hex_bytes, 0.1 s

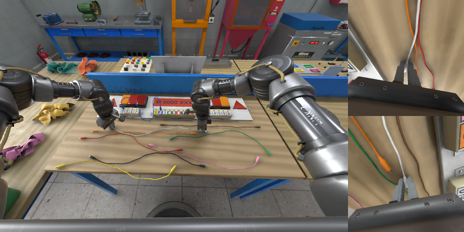R 173 606 422, 20 98 -5, 23 0 97, 10. L -372 606 443, -19 98 9, -43 0 -90, 10. Base. Head 0 49. Camera 619, 0 75 66, 100 0 0

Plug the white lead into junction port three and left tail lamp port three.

800800800800800800FF4800800800800800800FF7800800800800800
